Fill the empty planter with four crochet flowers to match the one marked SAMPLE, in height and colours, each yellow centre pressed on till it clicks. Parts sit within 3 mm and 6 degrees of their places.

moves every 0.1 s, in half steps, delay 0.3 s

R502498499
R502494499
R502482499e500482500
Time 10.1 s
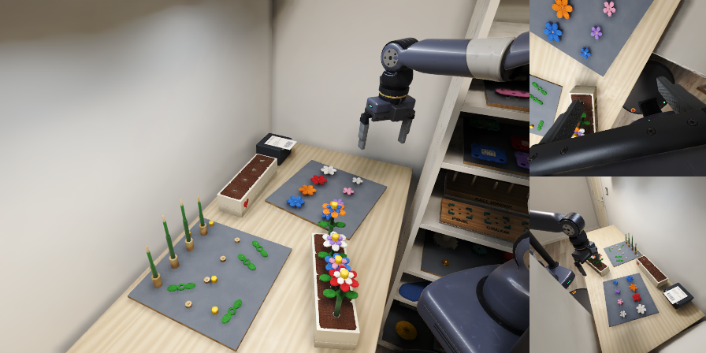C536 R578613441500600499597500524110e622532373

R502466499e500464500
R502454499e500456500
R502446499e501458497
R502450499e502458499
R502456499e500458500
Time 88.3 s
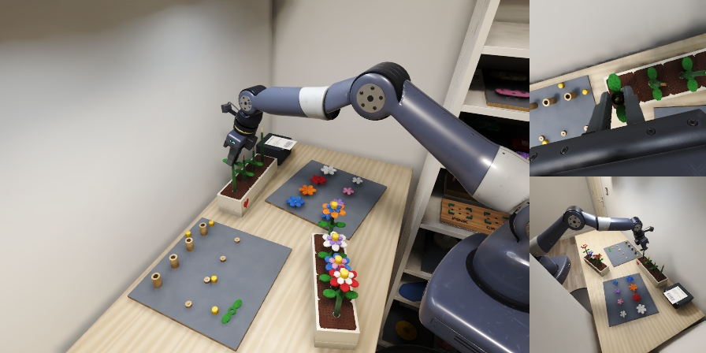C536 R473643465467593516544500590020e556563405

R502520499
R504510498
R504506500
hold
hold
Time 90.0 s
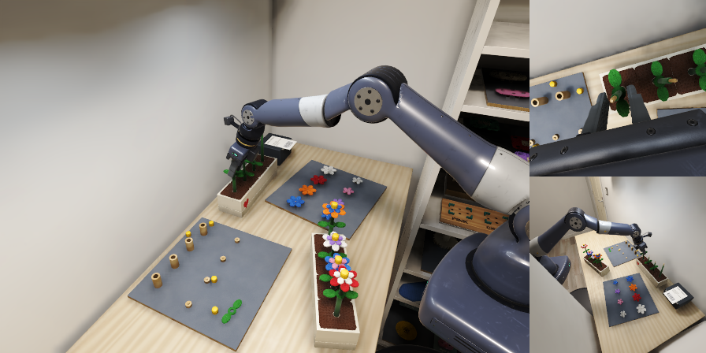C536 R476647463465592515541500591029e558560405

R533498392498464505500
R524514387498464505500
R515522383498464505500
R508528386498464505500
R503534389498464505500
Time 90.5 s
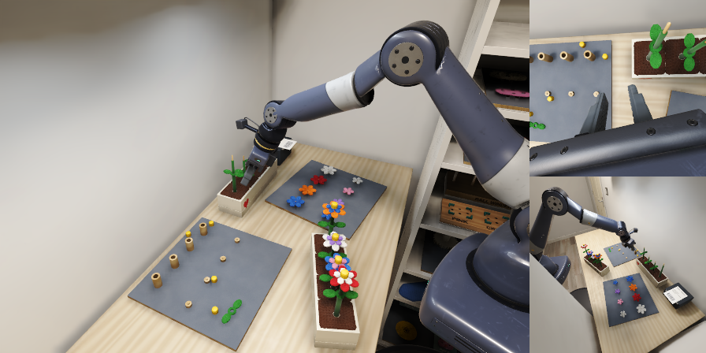C536 R486644437457590503513502599032e566540395

R500538393499466507500
R497542392499466507500
R495544393498464505500
R492544394498464505500
R490546395499464507500
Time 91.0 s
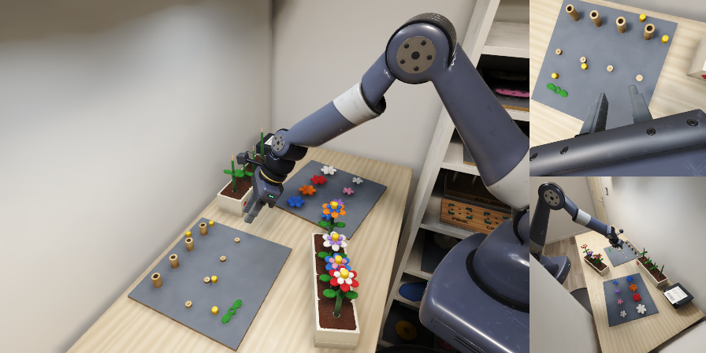C536 R486654407453588488480503598032e562538387

R488548396499464507500
R482548397499464507500
R479546401498466505500
R478540417498470505500
R481530436498478505500
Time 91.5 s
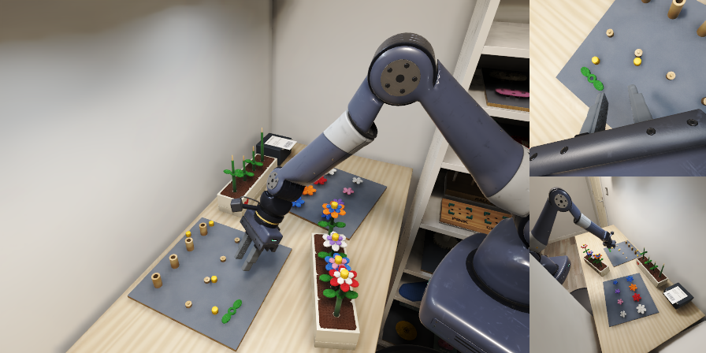C536 R482667378455585472449501586032e552546379

R486516462497486504500
R491504482
R497498495501498502500
hold
hold
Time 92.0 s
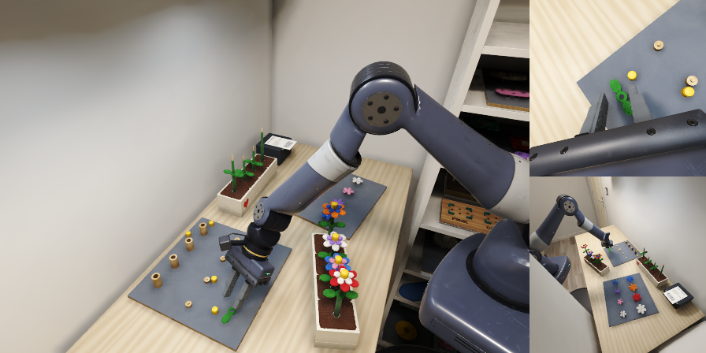C536 R477674364458583463434500575032e545553373

hold
hold
hold
R504498503
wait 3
R498528496500498500500
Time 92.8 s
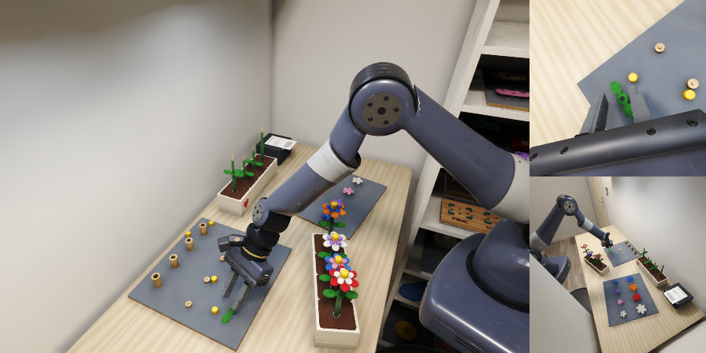C536 R477674364458583463434500575032e545553373

R496552496500496500496
R498548496
R502522499498500501497
R502508499
R502504499500500500500
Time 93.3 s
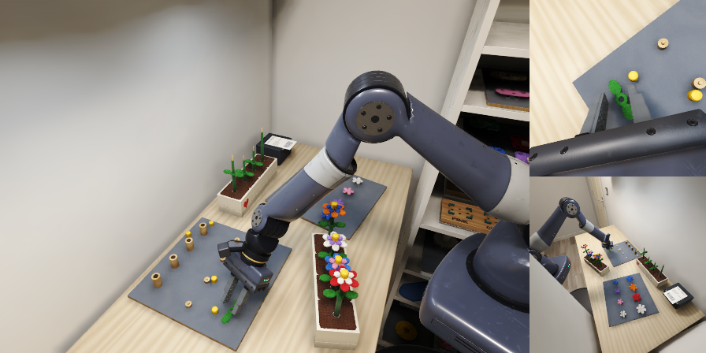C536 R476681363459583463433500574028e542560374

R502504499500500500496
hold
R501504502502500499496
hold
R501504502501500502496
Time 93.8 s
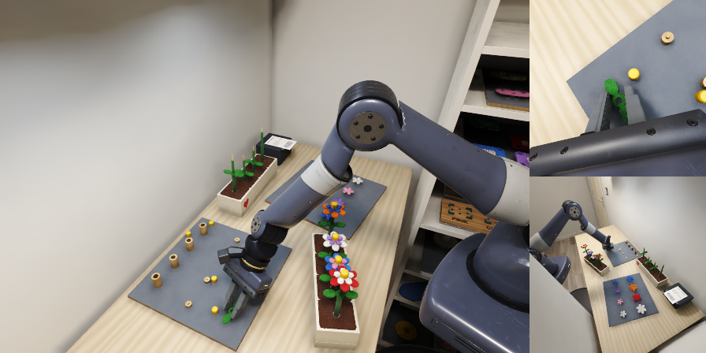C536 R476683363459583462433501574021e542561374

hold
R501504502500500500496
R501504502502500499505
hold
hold
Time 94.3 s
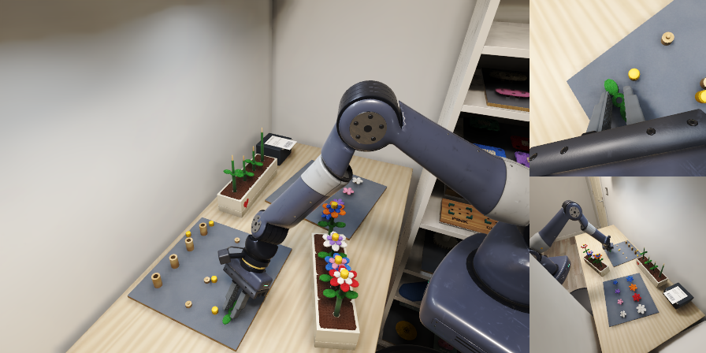C536 R476683363459583462432500574019e542561374

R502478504501500502490
R504450513501504502500
R509430540500514500500
R513426572500526500500
R516432590500532500500
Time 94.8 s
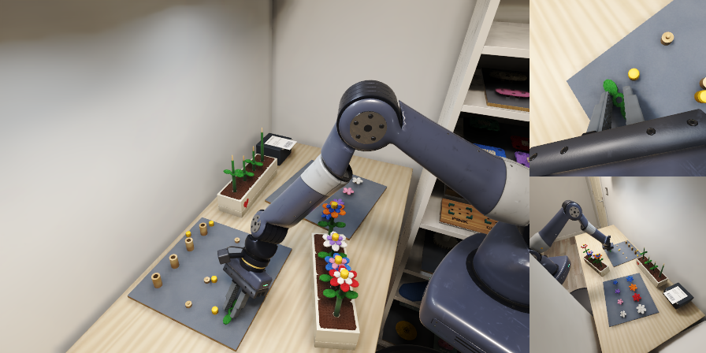C536 R476680363458583462433500574019e544557374

R520440597500532500500
R521448604500534500500
R520454606500534500500
R520458606500532500500
R520458611500532500500
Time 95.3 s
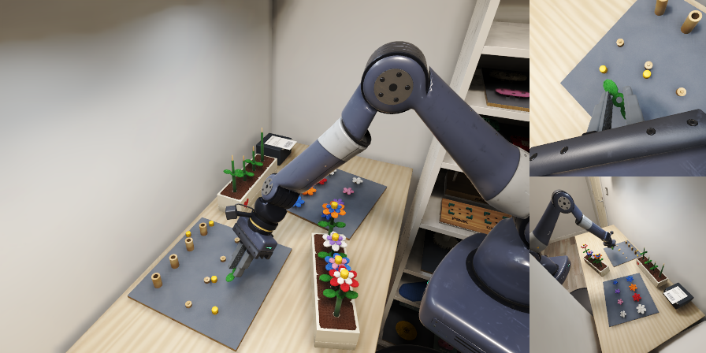C536 R480663385450583474453500588019e555544382

R520460611500534500500
R520462611500534500500
R520464611502534499500
R520464611502534499500
R520466611501534502500
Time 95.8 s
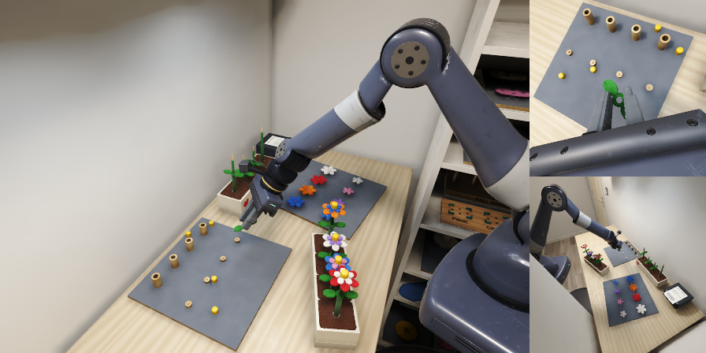C536 R485652414445583490483501598019e564539391

R520468611501532502500
R519468614500532500500
R519468614500534500500
R520470611501534502500
R519472609503532501500
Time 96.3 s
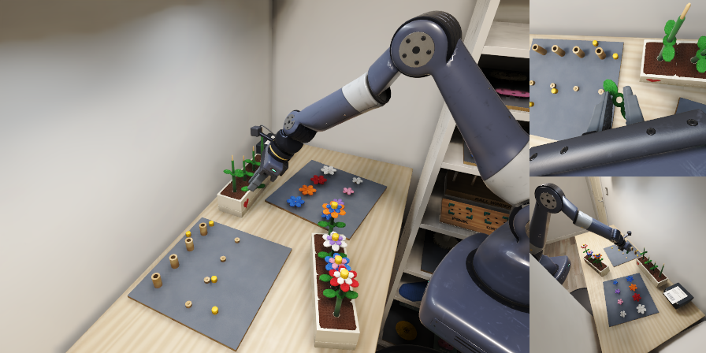C536 R489643444445583507513501599019e570539399

R519472614502534499500
R519472614500534500500
R517474614501534502500
R514474614501534502500
R514476612500534500500
